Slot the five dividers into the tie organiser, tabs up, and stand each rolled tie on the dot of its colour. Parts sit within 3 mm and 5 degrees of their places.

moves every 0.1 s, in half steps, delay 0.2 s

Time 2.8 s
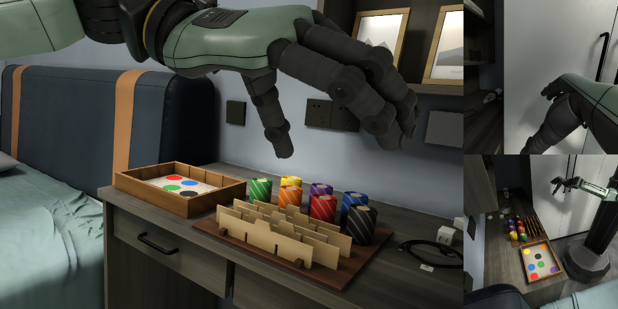C512 R526508329566575509554461425115t519487648i527625649m505626650r484626645e389494317

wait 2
Ri501500500m501500500r500488501
Ri502500500m502500500r500451492
Ri503500500m502500500r502431465
Rm502500500r503443438
Rr504475447
hold
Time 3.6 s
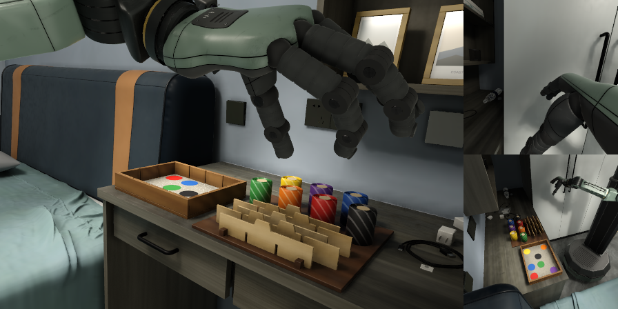C512 R526508329566575509554461425115t519487648i530625649m507626650r484561621e389494317

Rr500500492
hold
hold
R500498500
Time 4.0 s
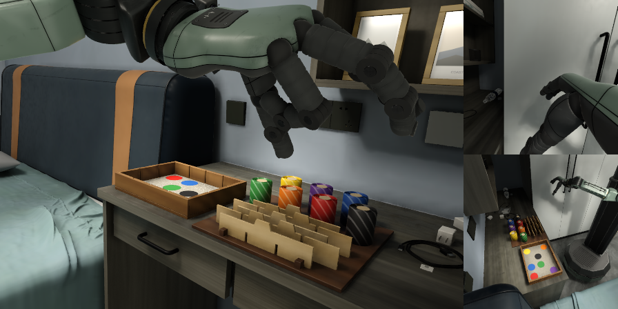C512 R526508329566575509554461425115t519487647i530625649m508626650r487548580e389494317

Re502512501
Re504520501
Re506526502
Re506528502
Re508532503
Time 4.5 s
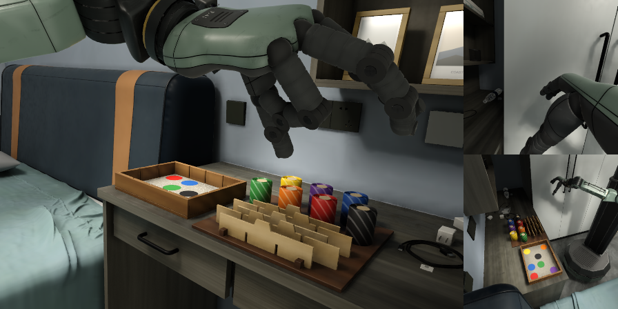C512 R526508329566575509554461425115t519487647i530625649m508626650r487548580e390498317

R500498500e509534504
Re511538505
Re514542504
Re516544505
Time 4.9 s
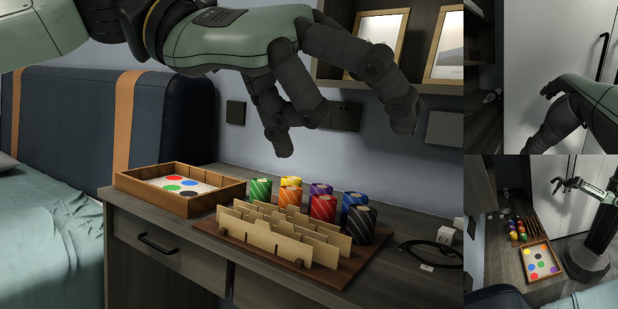C512 R526508329566575509554461425115t519487647i530625649m508626650r487548580e392505318

Re516544505
Re517542507
Re517542507
Re520542506
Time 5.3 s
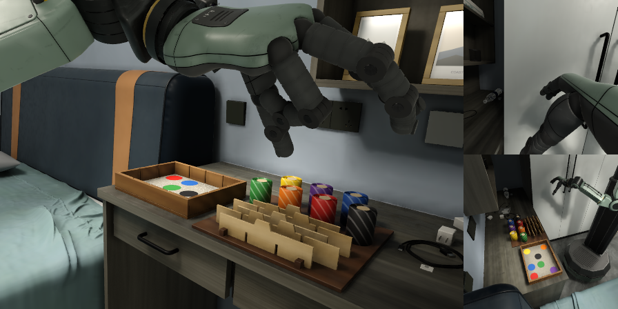C512 R526508329566575509554461425115t519487647i530625649m508626650r487548580e395515319

R500500500e522542507
Re523542508
Re523540508
Re522534507
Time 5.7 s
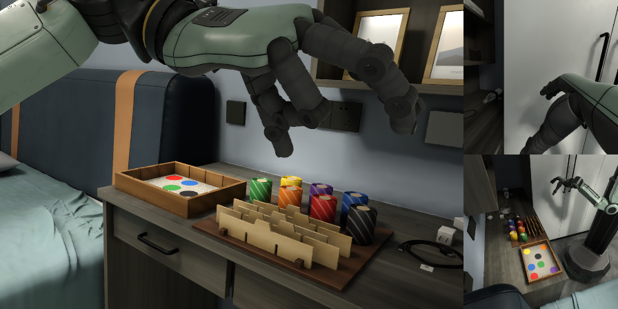C512 R526507329566575509554461425115t519487647i530625649m508626650r487548580e400524320

R500500500e517528507
R500502500e514522504
Re512518503
hold
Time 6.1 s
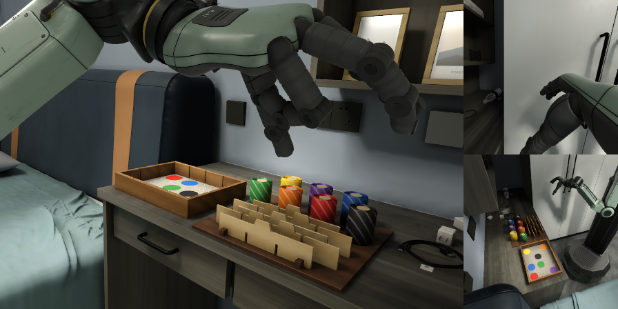C512 R526508329566575509554461425115t519487647i530625649m508626650r487548580e404530322

Re506508502
hold
hold
hold
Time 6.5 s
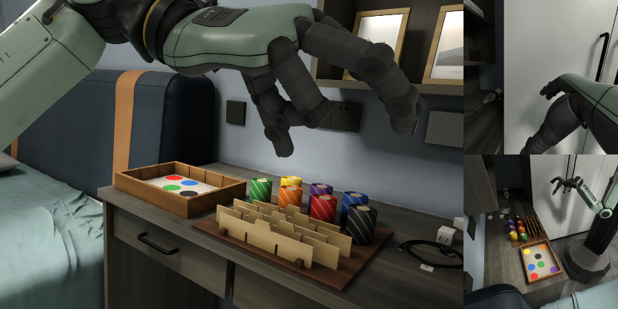C512 R526508329566575509554461425115t519487647i530625649m508626650r487548580e405532322

hold
R497506515496492502500t500502501i500495501m500498500
R494510534493484503500t500506501i500492501m500494500
R491514554491478506500t500509501i500490500m500491500
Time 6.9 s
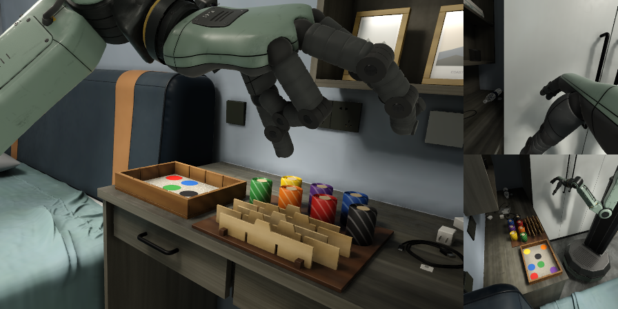C512 R526508331565576510557460428115t519488648i530621650m508624650r487548580e405532322

R491516568487470508500t500511501i500490500m500490500
R492518571486466507500i500490500m500490500
R490520570487466508500t500506500i500490500m500490500
R491520568487466508500t500503498i500490500m500489500
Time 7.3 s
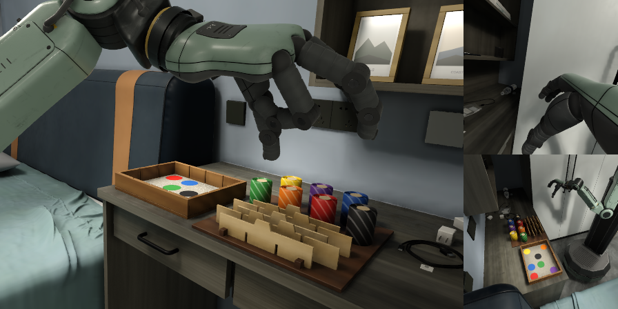C512 R523512346558580516573458447089t520501651i530607650m508611650r487548580e403532322

R492520567487466508500t500503498i500490500m500489500
R492522564487464508500t500506500i500490500m500489500
R493520562487464508500t500509500i500489500m500490500
R492518559487466508500t500510500i500489500m500490500
